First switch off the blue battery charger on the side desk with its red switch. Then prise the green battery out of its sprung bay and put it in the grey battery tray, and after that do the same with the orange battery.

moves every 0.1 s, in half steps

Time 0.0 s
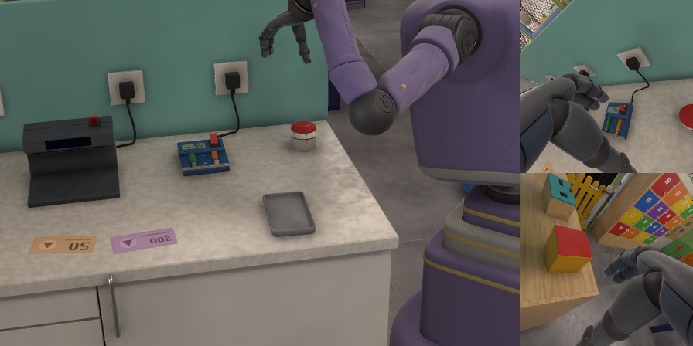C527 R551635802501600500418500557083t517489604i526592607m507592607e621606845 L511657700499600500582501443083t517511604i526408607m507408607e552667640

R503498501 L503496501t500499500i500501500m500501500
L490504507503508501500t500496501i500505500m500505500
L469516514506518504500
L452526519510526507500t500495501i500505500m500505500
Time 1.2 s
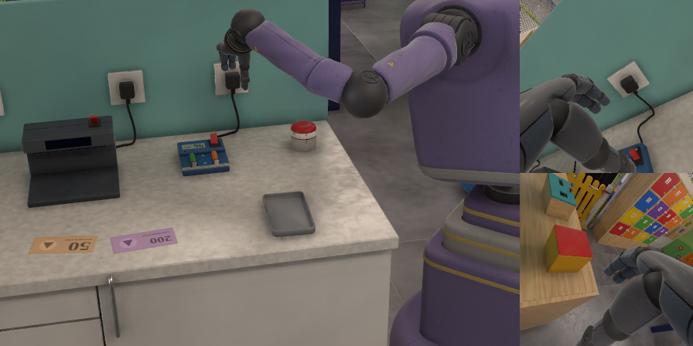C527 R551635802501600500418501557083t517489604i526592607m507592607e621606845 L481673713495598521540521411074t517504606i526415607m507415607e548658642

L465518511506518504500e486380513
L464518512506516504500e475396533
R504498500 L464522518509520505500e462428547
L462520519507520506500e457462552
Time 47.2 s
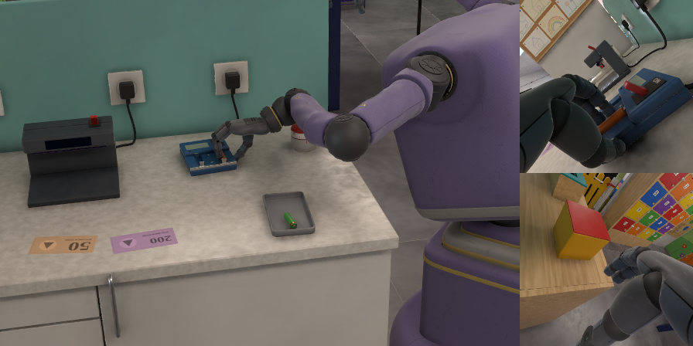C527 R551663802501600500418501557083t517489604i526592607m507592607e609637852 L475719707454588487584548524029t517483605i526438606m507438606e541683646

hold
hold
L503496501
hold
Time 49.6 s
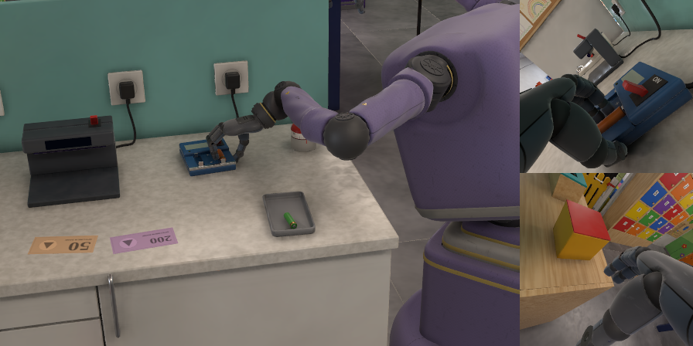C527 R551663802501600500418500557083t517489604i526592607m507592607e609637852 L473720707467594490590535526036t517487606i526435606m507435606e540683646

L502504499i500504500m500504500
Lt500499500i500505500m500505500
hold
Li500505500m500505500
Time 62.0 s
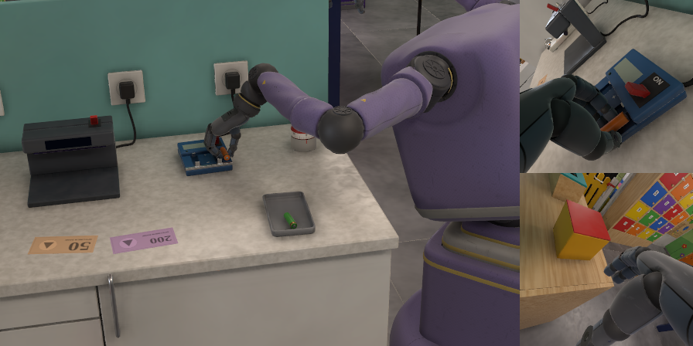C527 R551663802501600500418501557083t517489604i526592607m507592607e609637852 L473718706500600500596500527011t517473605i526447606m507447606e538680648

Lt501491498i500507498m500503499
Lt501490497i500508497m500504499
hold
Lt501489497i500509497m500505499
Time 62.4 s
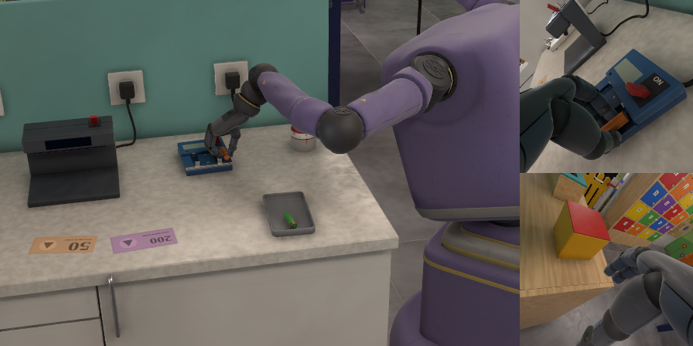C527 R551663802501600500418501557083t517489604i526592607m507592607e609637852 L473718706500600500596500527010t517472605i526447606m507447606e538680648

Lt501488496i500510496m500505498
hold
Lt501486496i500511496m500506498
Lt501485495i500511495
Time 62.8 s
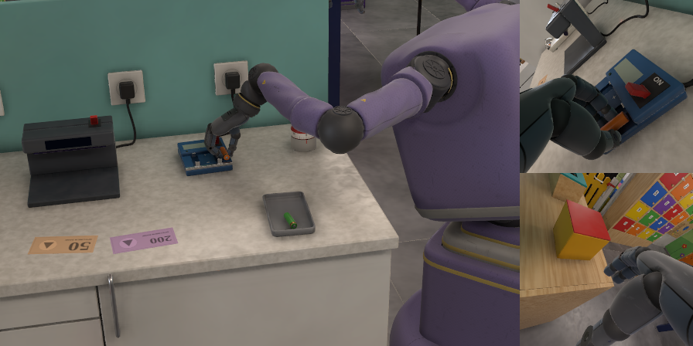C527 R551663802501600500418501557083t517489604i526592607m507592607e609637852 L473718706500600500596500527009t517472605i526448606m507448606e538680648

L504498500
R504490500e500496500 L504490500t502483494i500513495m500507498e498490501
R507472497501500502500e507482495 L506474499501500502500e502472499
R509454496e511466491 L505454498t502481493i500514494m500508497e503448501
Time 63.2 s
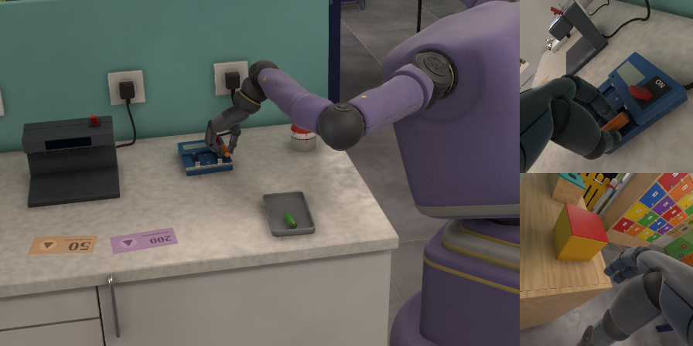C527 R552659801500600501418500557083t517489604i526592607m507592607e610635852 L474715706499600500596501527008t517472605i526448607m507448607e538678648

R508446499e513458490 L504444498e502428504
R503448503e513458490 L503444501t502479492i500514493e501412506
R500456504e511462491 L501452502t502478491i500515492e500404509
R497468503e508468494 L500466500499500498500e500404511
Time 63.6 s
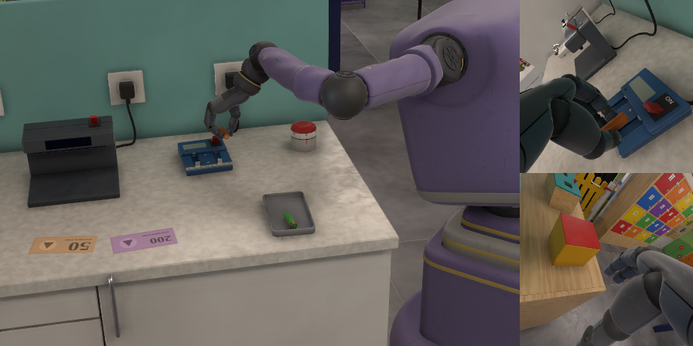C527 R552649801500600501418500557083t517489604i526592607m507592607e613625849 L474705706499600500596501527008t517472605i526448606m507448606e539661648

R497484503 Lt502477490i500516492m500508496e498428514
R499496503499500498500
R499502503499500498500
hold
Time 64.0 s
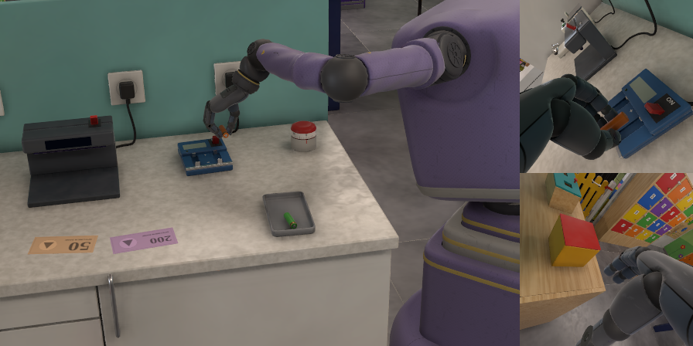C527 R551648802501600500418501557083t517489604i526592607m507592607e614623849 L473704706500600500596500527008t517471605i526448606m507448606e540653650

R506494499
hold
L503496501e497482508
Le497466512
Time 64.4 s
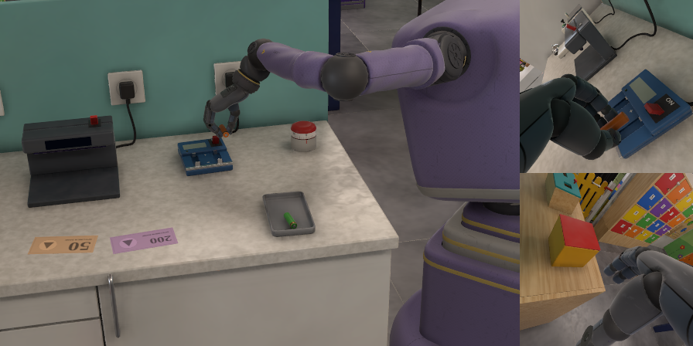C527 R551648802501600500418501557083t517489604i526592607m507592607e614623849 L473704707500600500596500527008t517471605i526448606m507448606e540652650

Le499456513
R504496500 Le499450518
L504498498e501444522
Le501444526
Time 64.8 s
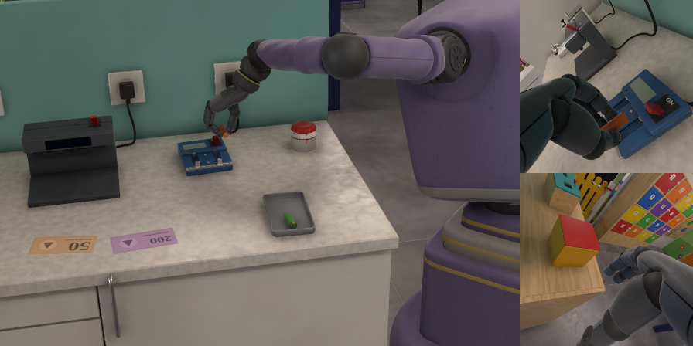C527 R551648802501600500418501557083t517489604i526592607m507592607e614623849 L473704706499600500596501527008t517471605i526448606m507448606e540642652

Le501450526
L506496499499498498500
hold
L502496499500500500500
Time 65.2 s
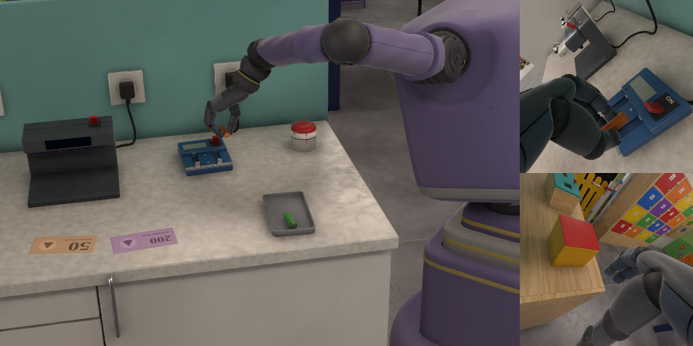C527 R551648802501600500418501557083t517489604i526592607m507592607e614623849 L473704706500600500596500528008t517471605i526448606m507448606e541636655

hold
hold
L519496474
L537498451500498500500e536512458
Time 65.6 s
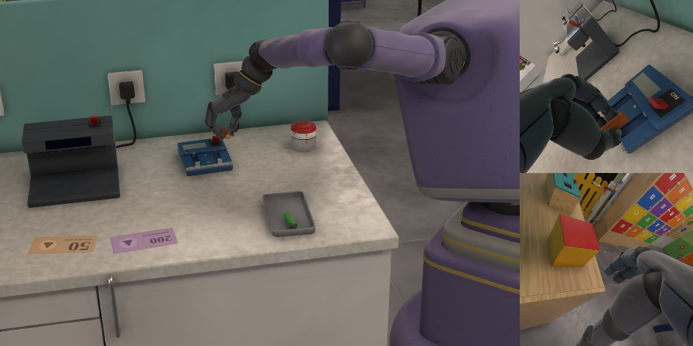C527 R551648802501600500418501557083t517489604i526592607m507592607e614623849 L475704703500600500596500527008t517471605i526448606m507448606e542637653

L546500440e547486464
L546500436501498502500e553464477
L550502430500496500500
L556504423
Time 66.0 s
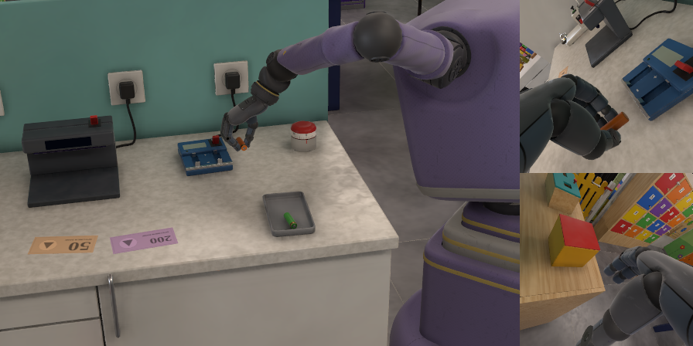C527 R551648802501600500418501557083t517489604i526592607m507592607e614623849 L485705689500600500596500529008t517471605i526448606m507448606e555631646

L560504417500496500500
L561502414500494500500
L561502414
L559504415497496499500
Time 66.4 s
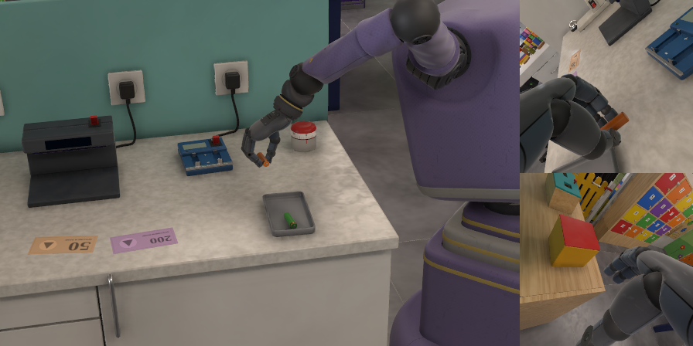C527 R551648802501600500418501557083t517489604i526592607m507592607e614623849 L497707670499600501595500532008t517471605i526448606m507448606e571622643

L558504418498496501500
L556506423500496500500
L546516436500496500500
L534532452
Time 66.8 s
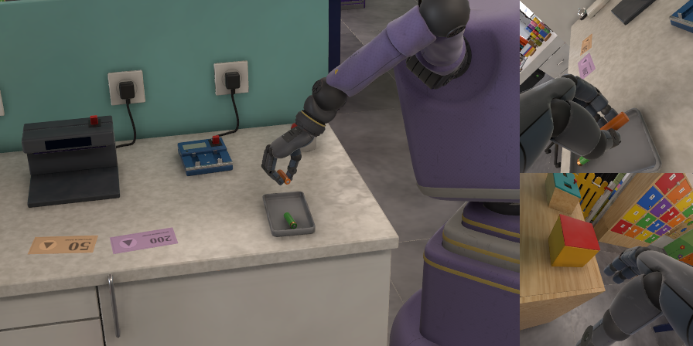C527 R551647802501600500418501557083t517489604i526592607m507592607e614623849 L508710655499600500594501534008t517471605i526448606m507448606e585619642

L522544471
L511546486
L505534496
L503516501
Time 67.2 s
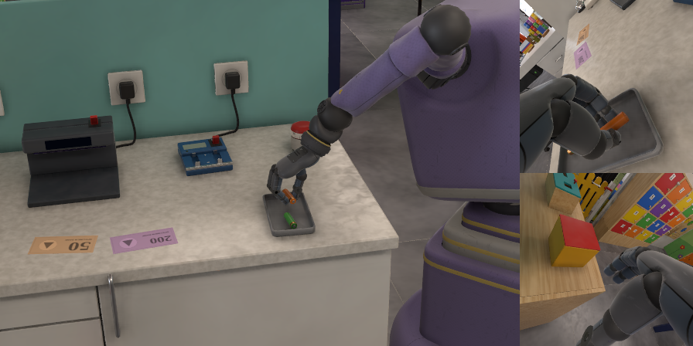C527 R551648802501600500418501557083t517489604i526592607m507592607e614623849 L509719652500600500594500534008t517471605i526448606m507448606e585626637

hold
hold
hold
L502498499
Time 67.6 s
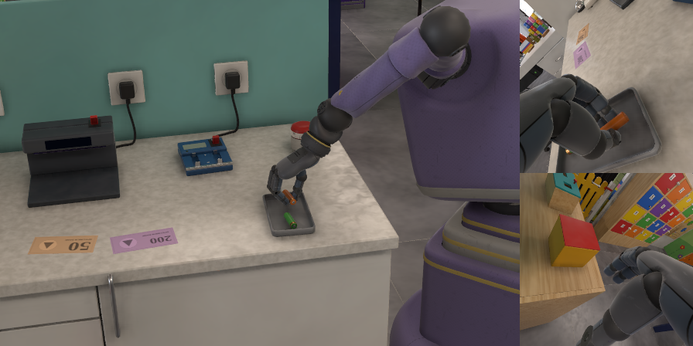C527 R551648802501600500418501557083t517489604i526592607m507592607e614623849 L509720652499600500594501534008t517471605i526448606m507448606e584626637

L502502499
L503506501
L503508501
L503510501
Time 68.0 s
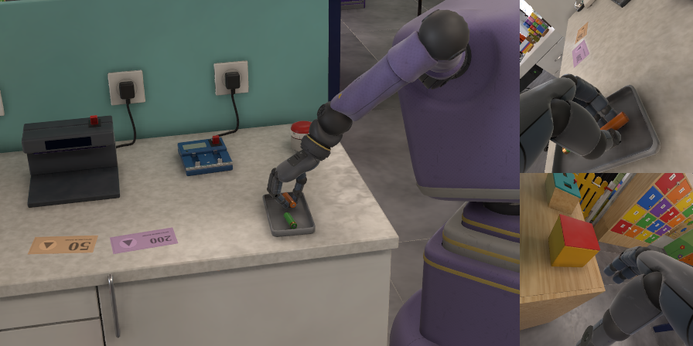C527 R551648802501600500418501557083t517489604i526592607m507592607e614623849 L509721652499600500594501535008t517471605i526448606m507448606e584628636

L502508499
L502508499
L503496501
hold
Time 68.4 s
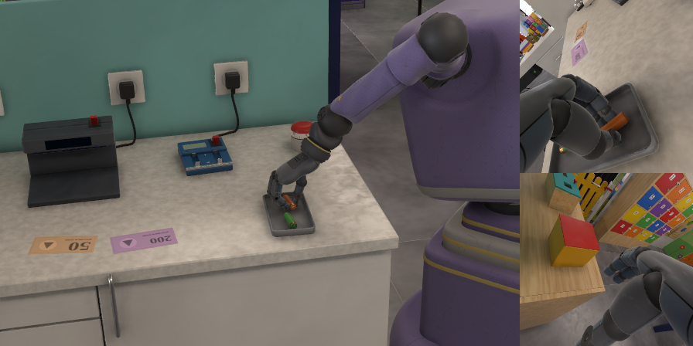C527 R551648802501600500418501557083t517489604i526592607m507592607e614623849 L509723652500600500594501535008t517472605i526449606m507449606e583629636

hold
hold
hold
hold
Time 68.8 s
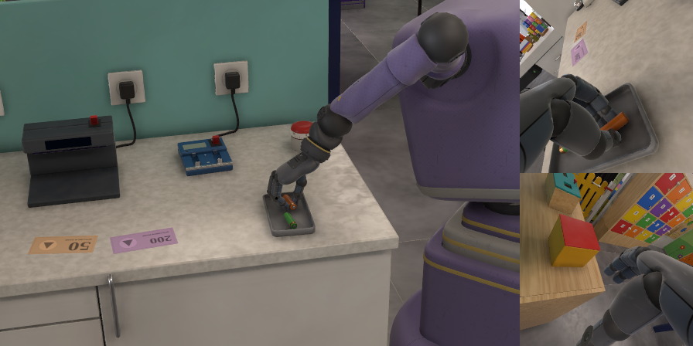C527 R551648802501600500418501557083t517489604i526592607m507592607e614623849 L509723652500600500594500534008t517472605i526449606m507449606e583629636

Lt502479492i500514494m500507497
Lt501490497i500506497m500503499
Lt500501500i500499500m500499500
Lt500503500i500498500m500498500
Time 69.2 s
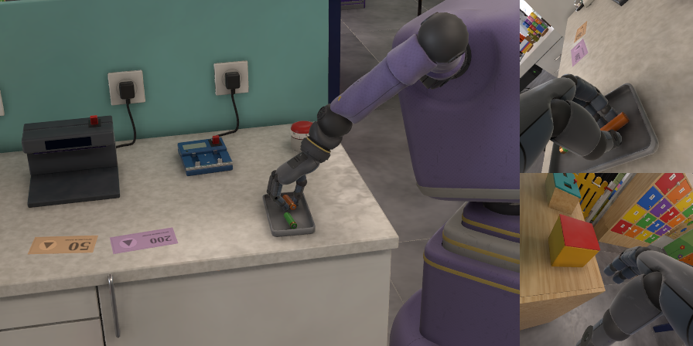C527 R551648802501600500418501557083t517489604i526592607m507592607e614623849 L509723652500600500594501534010t517473605i526448606m507448606e583629636

Lt500504500i500496500m500496500
Lt500507500i500492500m500492500
hold
Lt500504500
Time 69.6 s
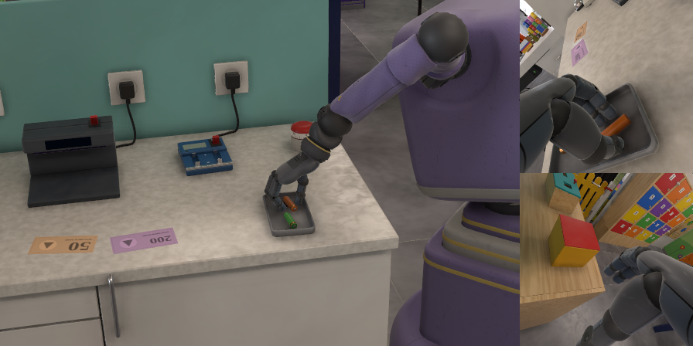C527 R551648802501600500418501557083t517489604i526592607m507592607e614623849 L509723652500600500594501534025t517480605i526440606m507440606e583629636

Lt500501500
hold
hold
hold
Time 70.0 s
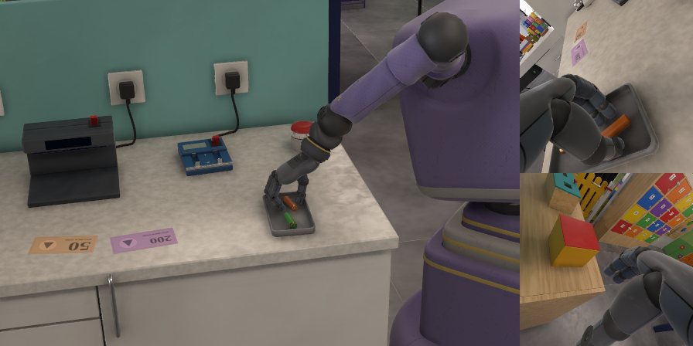C527 R551648802501600500418501557083t517489604i526592607m507592607e614623849 L509723652500600500594501534026t517481605i526439606m507439606e583629636

L502494499t500502500i500498500m500498500
L503476501
L503452501t500503500i500498500m500498500
L497438508t500514500i500487500m500487500
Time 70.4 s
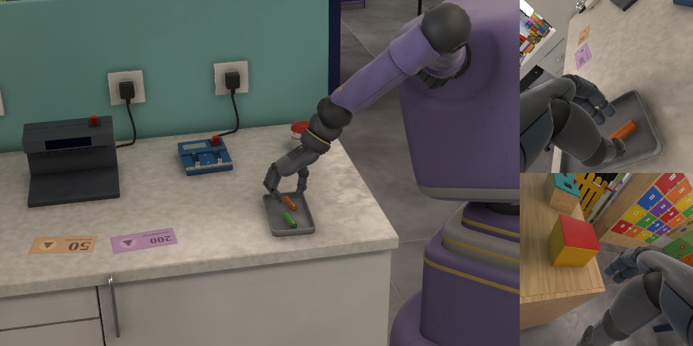C527 R551648802501600500418501557083t517489604i526592607m507592607e614623849 L509716652499600500594501535031t516483605i526436607m507436607e585625638

L489430516t500524500i500475500m500475500
L476430530t501524499i500474500m500474500
L465430544t501517498e483472525
L457432552e486506498
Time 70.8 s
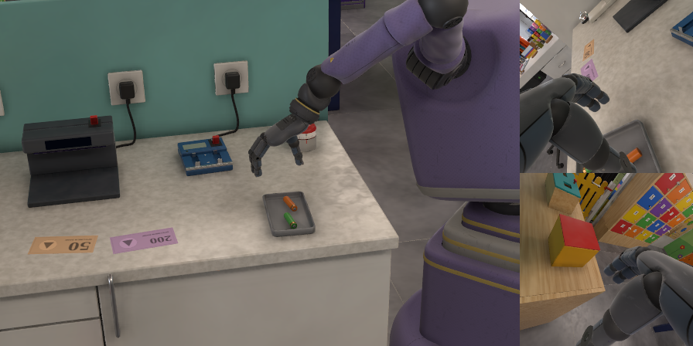C527 R551648802501600500418501557083t517489604i526592607m507592607e614623849 L503701660500600500594501535083t517509605i526409607m507409607e584615645

L456432554t500504499e483534477
L465442548e475534478
L473454538
L484472522
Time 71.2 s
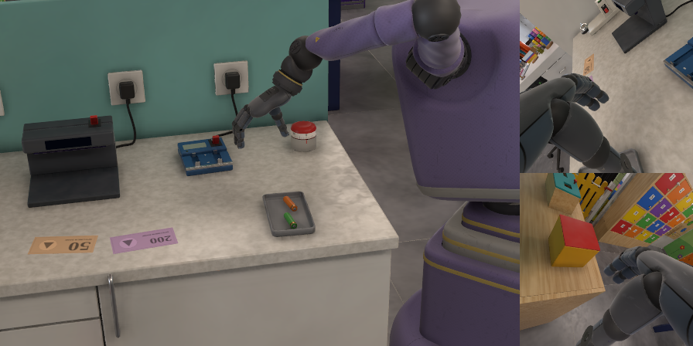C527 R551647802501600501418500557083t517489604i526592607m507592607e614623849 L496691668500600500594500535083t517511604i526408607m507408607e581620642

L495488509
hold
hold
hold
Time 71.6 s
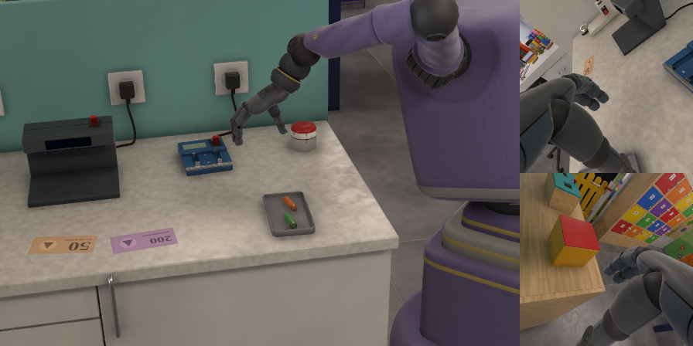C527 R551648802501600500418501557083t517489604i526592607m507592607e614623849 L495690670500600500594500535083t517511604i526408607m507408607e580620642

hold
hold
hold
hold
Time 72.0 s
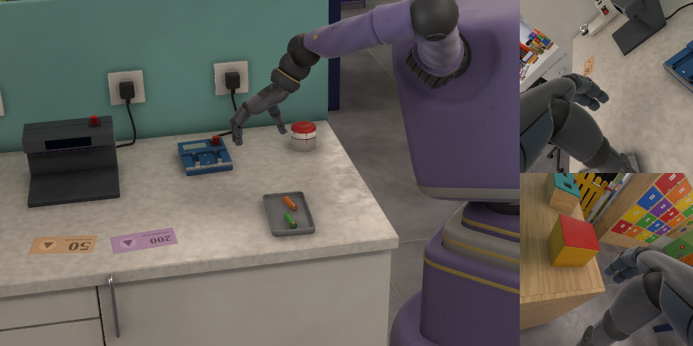C527 R551648802501600500418501557083t517489604i526592607m507592607e614623849 L495690670500600500594500535083t517511604i526408607m507408607e580620642

hold
hold
hold
hold
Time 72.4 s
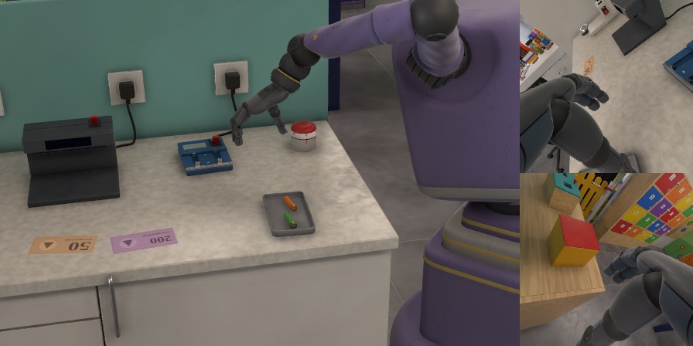C527 R551648802501600500418501557083t517489604i526592607m507592607e614623849 L495690670500600500594500535083t517511604i526408607m507408607e580620642

hold
hold
hold
hold
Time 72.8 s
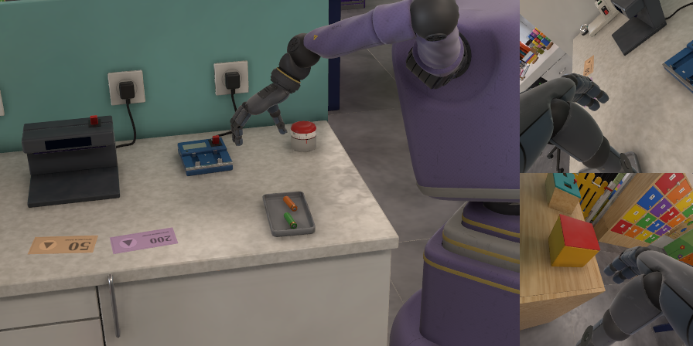C527 R551648802501600500418501557083t517489604i526592607m507592607e614623849 L495690670500600500594500535083t517511604i526408607m507408607e580620642

done
